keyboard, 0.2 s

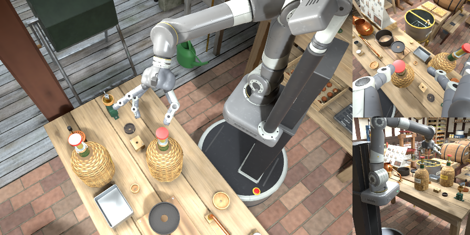R -87 844 498, -19 72 -67, -97 -3 25, 83, tips 0 -54 176, 30 125 157, 0 52 178, -30 125 157. Base. Camera 1249, 0 86 50, 100 0 0

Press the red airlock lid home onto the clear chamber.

> a29 w29 k1 l1
